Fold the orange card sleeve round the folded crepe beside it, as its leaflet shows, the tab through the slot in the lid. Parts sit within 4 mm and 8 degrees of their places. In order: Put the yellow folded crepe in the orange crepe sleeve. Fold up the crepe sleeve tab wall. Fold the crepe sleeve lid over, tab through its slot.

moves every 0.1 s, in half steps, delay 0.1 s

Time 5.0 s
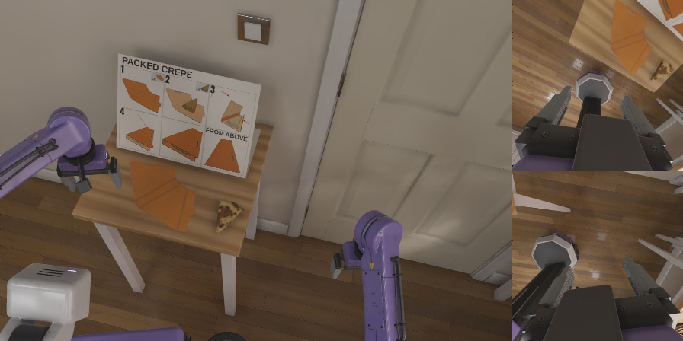C558 R557773347500600500600500509094e551749269 L404749390500600500600500509094e355691322

hold
R500494500 L500494500
R500482500e500482500 L500480500e500482500
R500462500e500464500 L500462500e500464500
R500444500e500446500 L500444500e500448500
R500434498e500440502 L500436498e502442498
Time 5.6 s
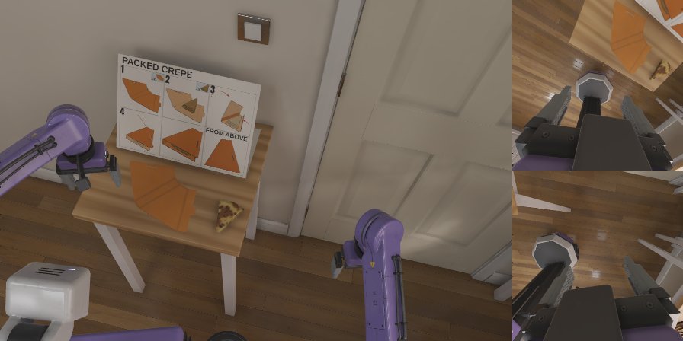C558 R557769347500600500600500509094e552744269 L404745390500600500600500509094e355686322

R500436498e500440502 L500436498e502442498
R500440500e500442500 L500440500e502444498
R500448500e500446500 L500450500e500446500
R498462500e500454498 L500462500e498450502
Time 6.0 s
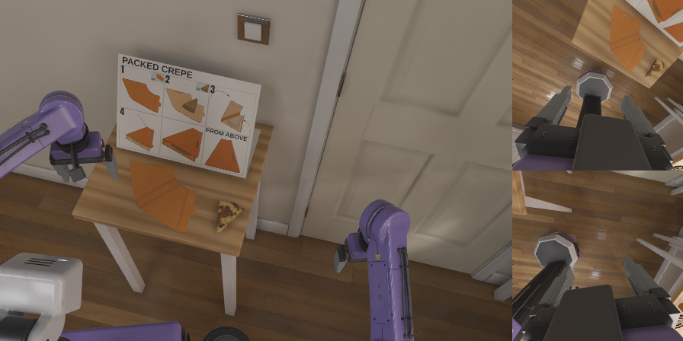C558 R557759347500600500600500509094e552734269 L404735390500600500600500509094e355677322

L498480500
hold
R500498500
hold
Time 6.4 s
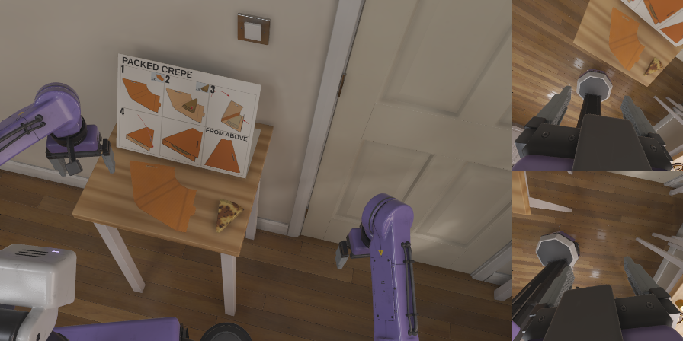C558 R556755347500600500600500509094e551731269 L404732390500600500600500509094e355673322

hold
hold
hold
B502500493
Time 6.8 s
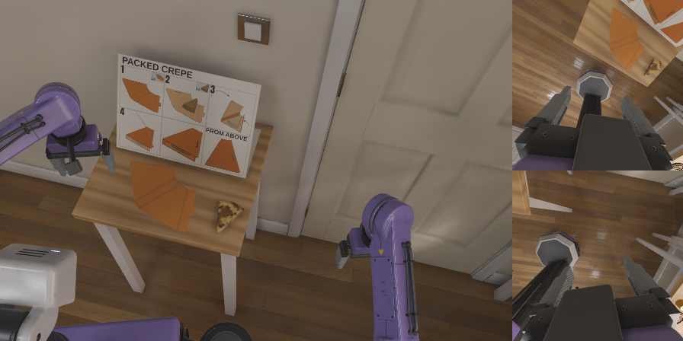C558 R557755347500600500600500509094e551731269 L404732390500600500600500509094e355673322

B506500478
R502500500 L502500502 B511500459
B515499444
R504502499 B518499434
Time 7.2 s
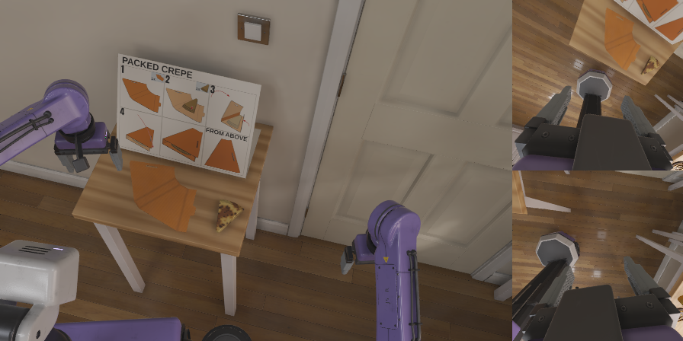C558 R562755340500600500600500502094e551731260 L412731394500600500600500502094e360673333

L504500499 B519499432
B518499436
B515499446
B511500461
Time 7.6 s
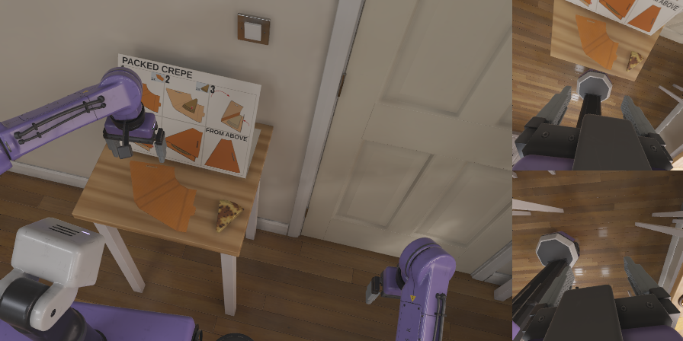C558 R573755320500600500599500483094e547731244 L436732402500600500599500483094e373673350

B506500480
R498498501
R496498502 L494500501
hold
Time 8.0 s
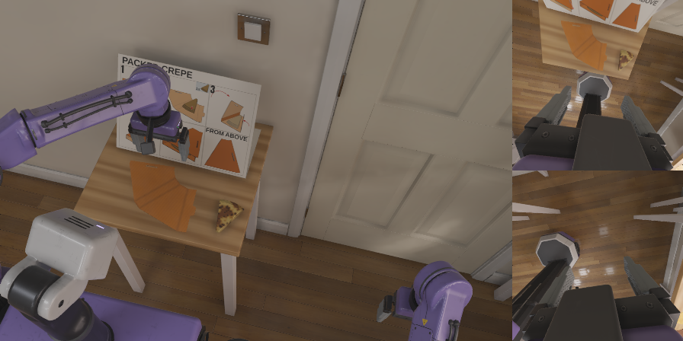C558 R575755314500600500598500478094e546731242 L443732403500600500598500478094e375673353

L498500501
hold
hold
hold
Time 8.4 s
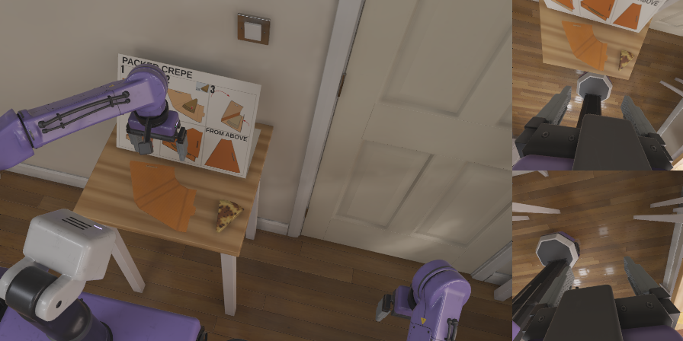C558 R575755314500600500598500478094e546731242 L443732403500600500598500478094e375673353

hold
hold
R501502506500496500500
R500504520500488500500
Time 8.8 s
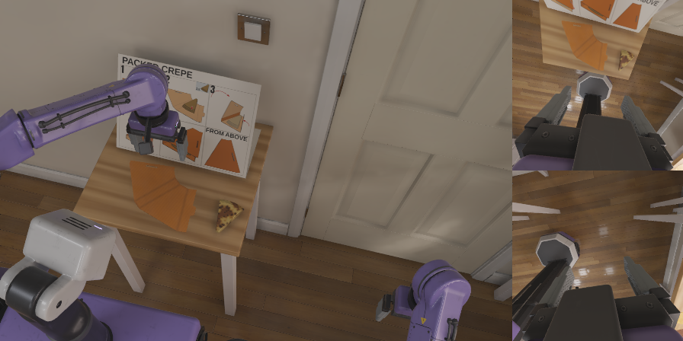C558 R575755314500600500598500478094e546731242 L443732403500600500598500478094e375673353

R497510538499474498500
R495514559497460499500
R489522581497444497500
R484528603497432497500
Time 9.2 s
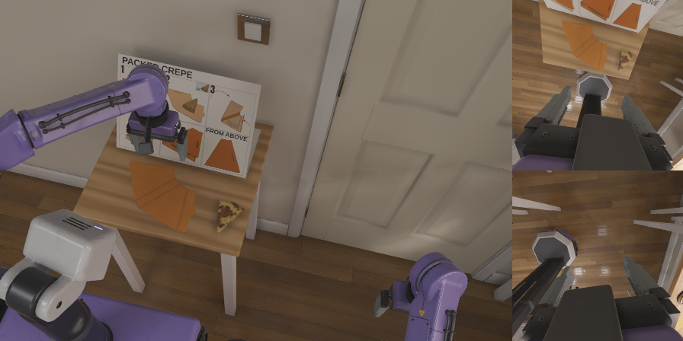C558 R575757321500600499600500493094e550730248 L443731403500600500598500478094e375673353

R472536621497418497500
R460544638495408498500
R444552651496396500500
R425560659496388500500
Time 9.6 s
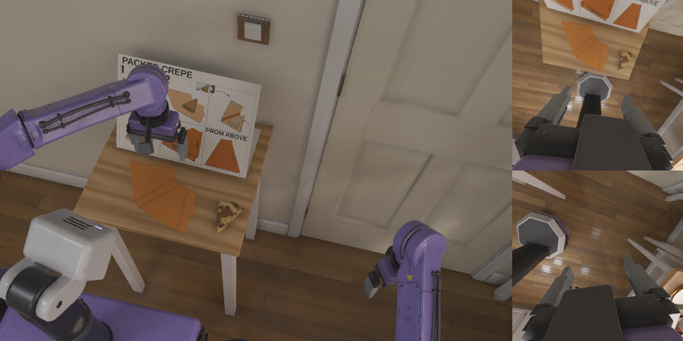C558 R570763341502600497592499539094e558730265 L443732403500600500598500478094e375673353

R403566664496382500500
R382574665496376502500
R362578658496374502500
R344582648497372503500
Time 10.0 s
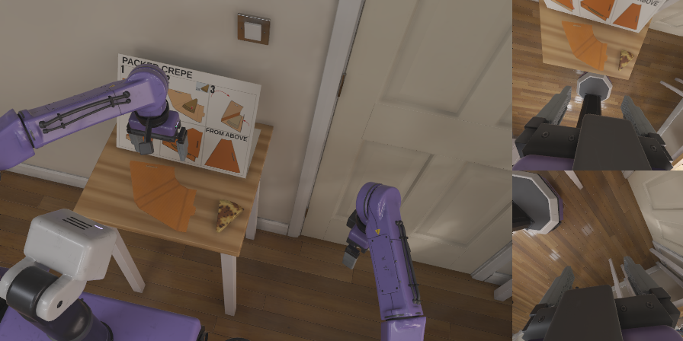C558 R555774368504600495548502588094e560732291 L443732403500600500598500478094e375673353

R327582634500374504500
R316582617501376506500e452530645
R310580600501382506500e441538635
R312576580501388506500
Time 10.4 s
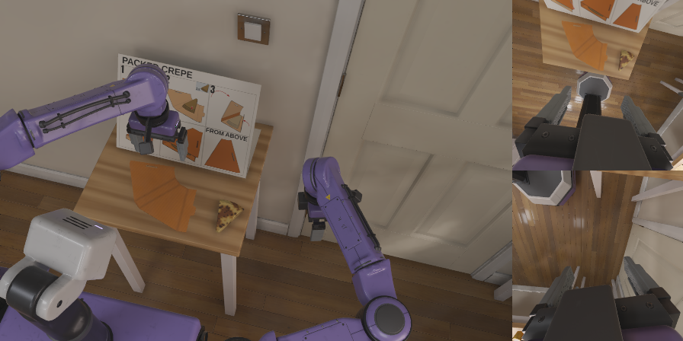C558 R528787390504600496479505598094e554736316 L443732403500600500598500478094e375673353

R317568560501396506500
R329560544503406507500
R345550530503418507500
R366542519503432507500
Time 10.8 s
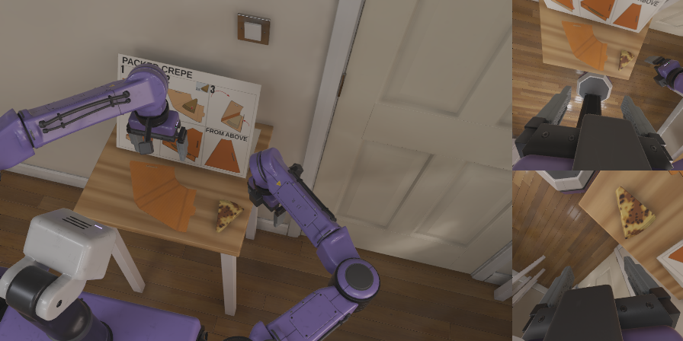C558 R499799400503600498428503570094e543741333 L443732403500600500598500478094e375673353

R391534510502446506500
R419524505502460504500
R449514503503476503500
hold
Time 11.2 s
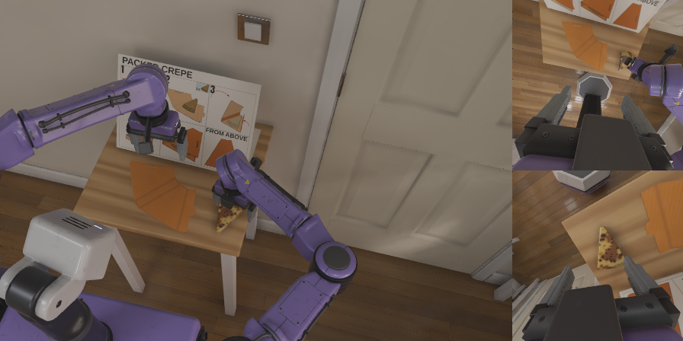C558 R482804403501600499411501545094e535743340 L443732403500600500598500478094e375673353

R491502500501496502500
hold
R500500500
hold
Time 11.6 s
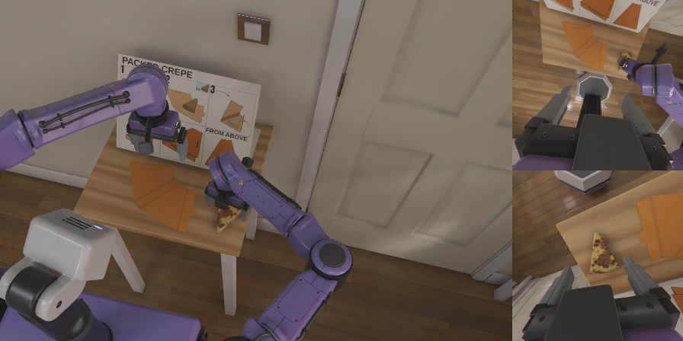C558 R480805403500600500409500542094e535743340 L443732403500600500598500478094e375673353

hold
L498508501
L494520501500502500493
L485542505500506500500
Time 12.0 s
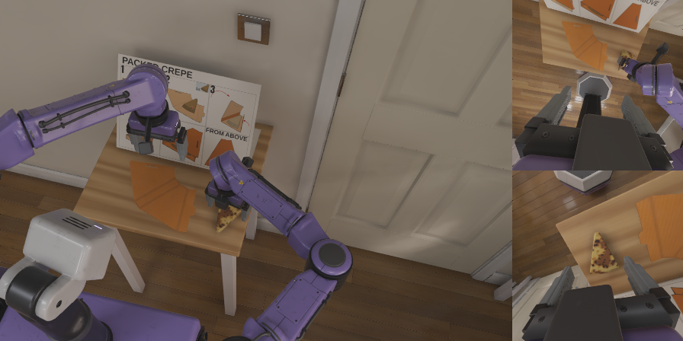C558 R480805403500600500409500542094e535743340 L443732403500600500598500478094e375673353

L475566509500510500494
L466592513500514500500
L461614515500518500493e467524534
L457628517500520500500e466532541
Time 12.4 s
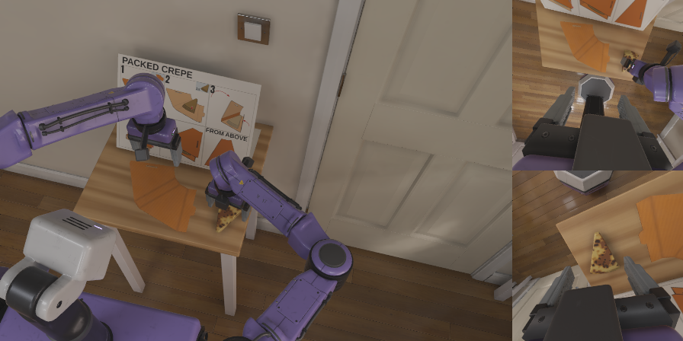C558 R480805403500600500409500542094e535743340 L439743404500600500596500472074e371675357

L454634515500520500493e467538545
L454636515500520500500e471540543
L454636515500520500494e475544543
L454634515502520499500e480548544
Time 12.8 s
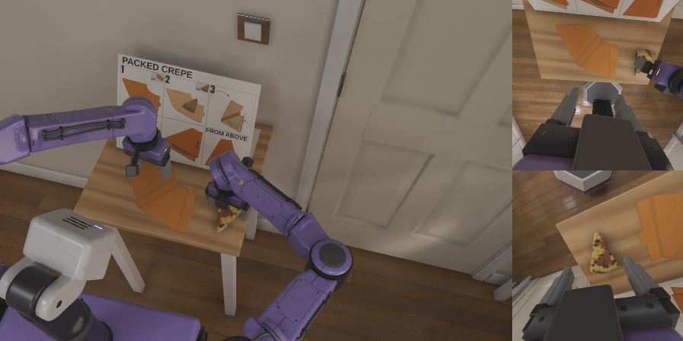C558 R480805403500600500409500542094e535744340 L432765407500600500592500462061e366682364

L454634515502520499495
L456628515500520500500
L460616513500518500500
L468594512500514500500
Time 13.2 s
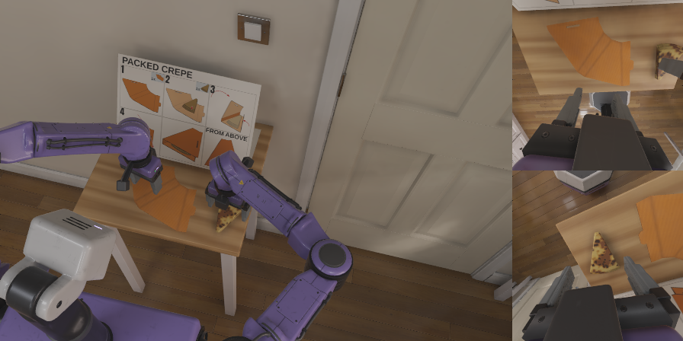C558 R480805403500600500409500542094e535744340 L424787410500600500587500451056e364690371

L477568508502510499500
L486542504
L494520501502504499497
L498506501500502500497
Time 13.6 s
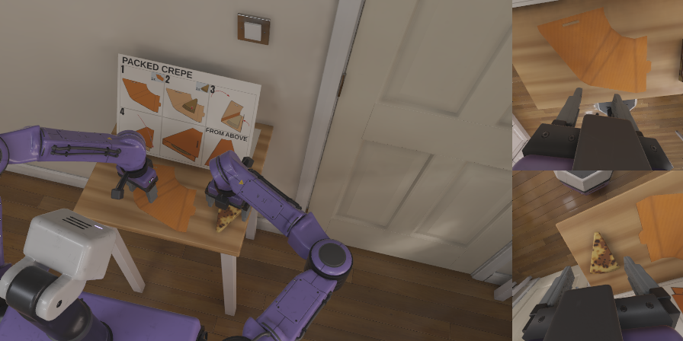C558 R480805403500600500409500542094e535744340 L421799412500600500584500446056e364694374

hold
hold
hold
R494516501502500499496 L516508513e509516511
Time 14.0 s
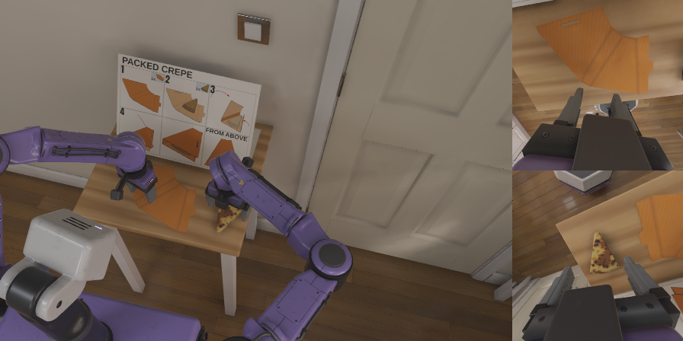C558 R480805403500600500409500542094e535744340 L421799412500600500584500446053e364694374

R488534503 L536518528500498500500
R485558505500498500496 L564532553
R487568506 L585540570
R493558503500500500496 L599548581502498499500
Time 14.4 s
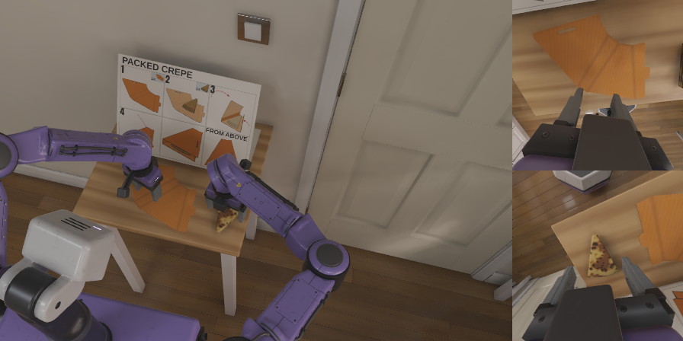C558 R478810403500600500409500542087e533747341 L427802417500600499584500446053e372701378

R496540502 L604550583
R499520498502500499496 L597552578
L587554569
R499502498500500500496 L562552552
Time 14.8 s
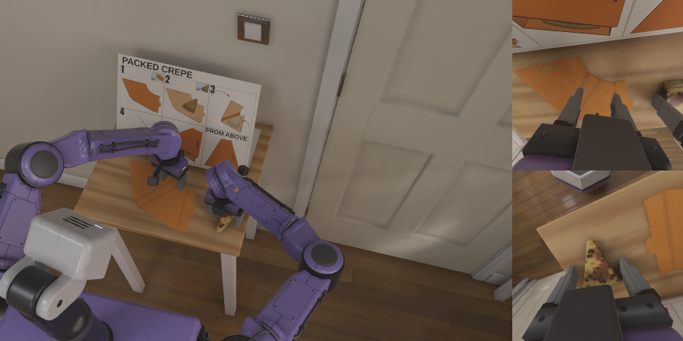C558 R477817404500600500409500542079e532749341 L443810430500600499585500447053e389720381

R500500500500500500500 L539546533
R500500500500500500496 L516532517
L506520508
R500498500500500500496 L500510504
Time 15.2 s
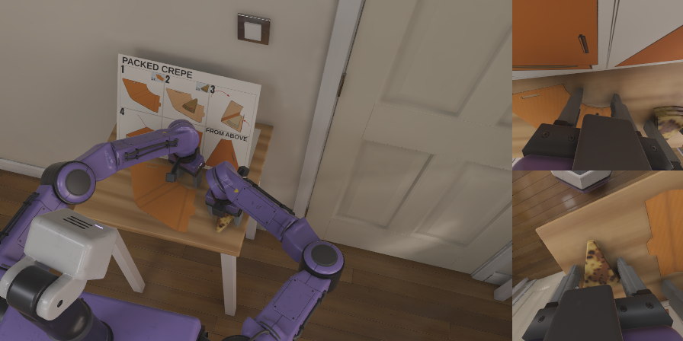C558 R478817404500600500409500541071e532750341 L450818435500600500585500447053e396730380

hold
R500500500500500500496
hold
R500500500500500500496
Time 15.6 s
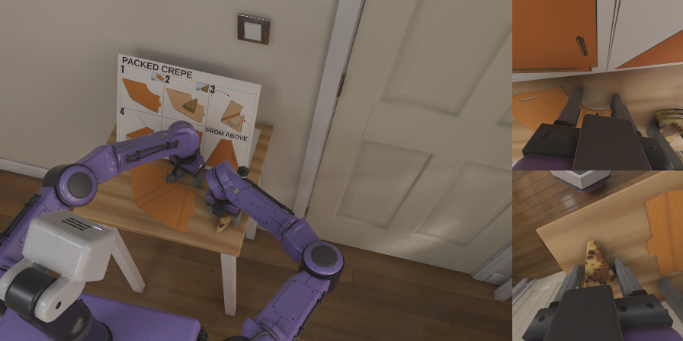C558 R477817403500600500409500541063e532749341 L450818435500600500585500447053e396730380

R501500502
R501500502500500500496
hold
R500500500500500500496
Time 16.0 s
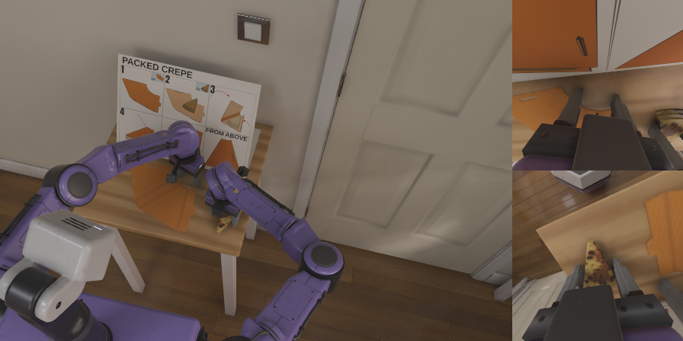C558 R477817403500600501409500541057e532749341 L450818435500600500585500447053e396730380

hold
R500500500500500500496
hold
hold
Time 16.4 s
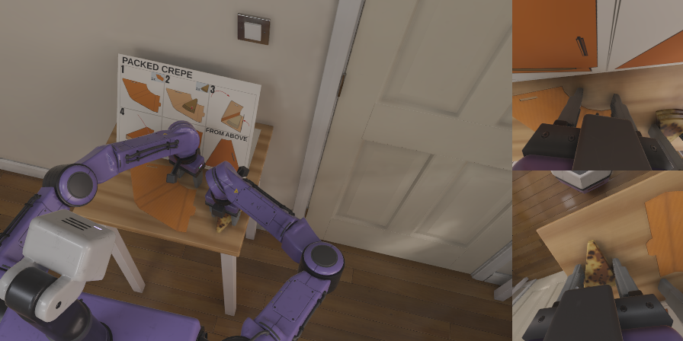C558 R477817403500600501409500541055e532749341 L450818435500600500585500447053e396730380

R501492502500500500496 L497502499500498500500
R501480502 L496500495
R501460502500496500500 L489500490
R498446501500488500500 L481500482500498500500
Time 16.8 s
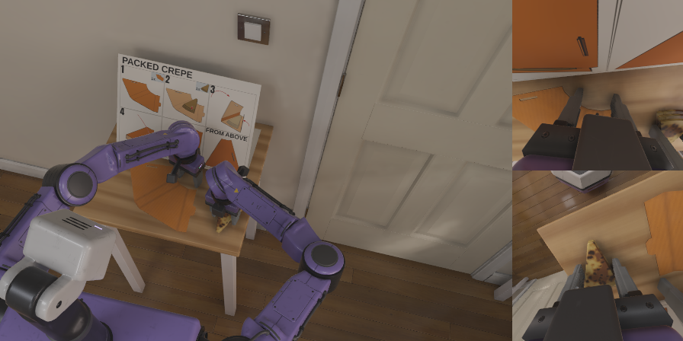C558 R478816404500600501409500541054e533748341 L450818435500600500585500448053e395729380

R497444499500468500500 L474498474e465466511
R497454499499444498500 L467500469
R500474500497416499500 L462500468
R500488500497396499500e498480505 L460500467
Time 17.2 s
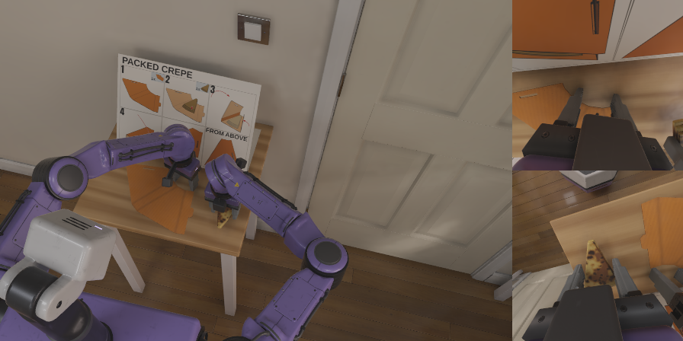C558 R477807404500600501403500522054e533743342 L445818431500600500586500448053e389723381

R500496500498388501500 L460500467
R500498500500392500500 L461500467
R500500500500412500500 L466500471
R500500500500436500500 L473500477
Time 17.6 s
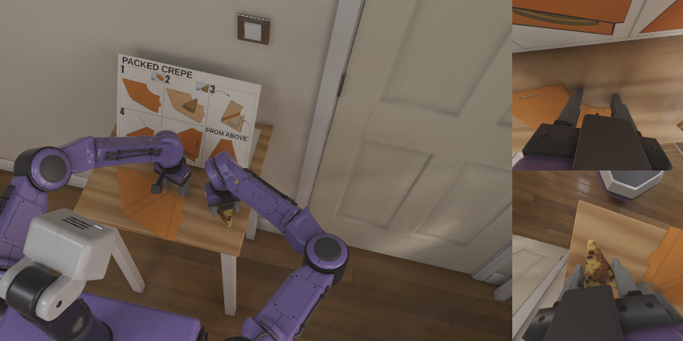C558 R477806404500600500407500462054e533740342 L439818426500600501586500448053e383716382

R500500500500462500500 L483500486
R500500500
hold
hold
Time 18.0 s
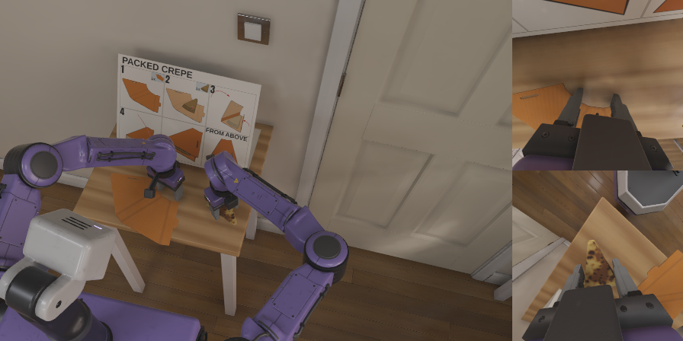C558 R477806404501600500418500442054e533739342 L436818424500600500586500448053e381714382

hold
L500490500
R497498499500498500500 L496480500499500498500
R488500498500486500500 L484466498498496494500
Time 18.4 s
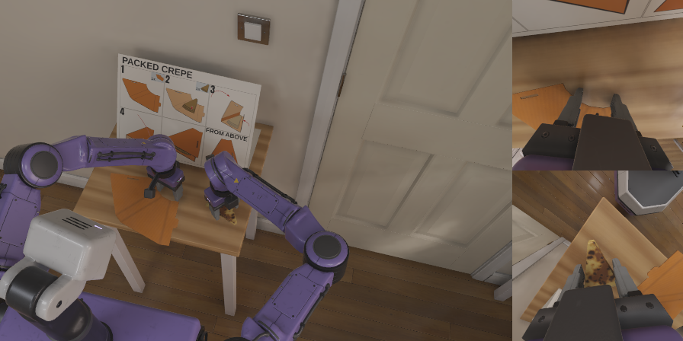C558 R477806404501600500418500442054e533739342 L436817424500600500586500448053e381714381

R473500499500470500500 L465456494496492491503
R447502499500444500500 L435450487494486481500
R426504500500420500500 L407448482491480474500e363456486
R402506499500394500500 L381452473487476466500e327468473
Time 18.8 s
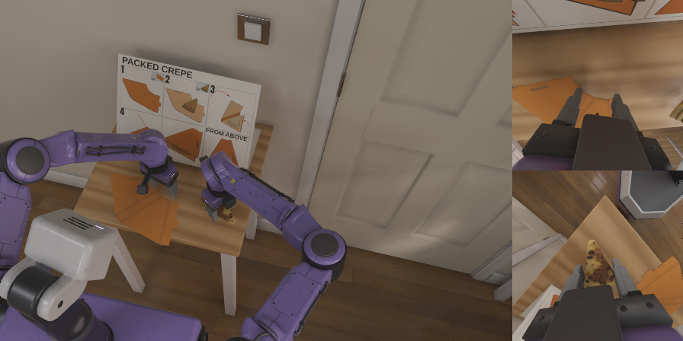C558 R473807404500600500431500427054e529738345 L429810423507600498588493453056e368706380

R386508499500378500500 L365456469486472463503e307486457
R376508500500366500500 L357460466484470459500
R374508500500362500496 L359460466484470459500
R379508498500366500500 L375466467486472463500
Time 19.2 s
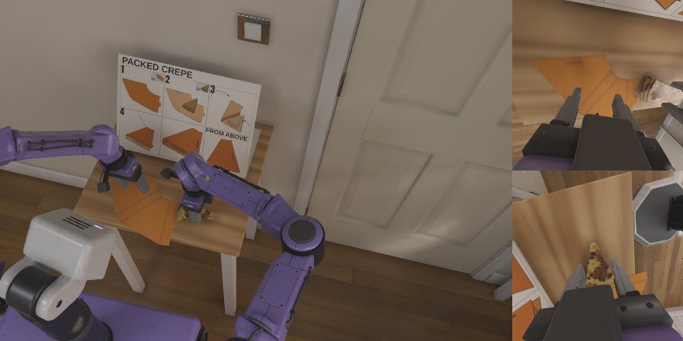C558 R454808404501600500493500400051e515736353 L408803419528596494590471468059e336705372

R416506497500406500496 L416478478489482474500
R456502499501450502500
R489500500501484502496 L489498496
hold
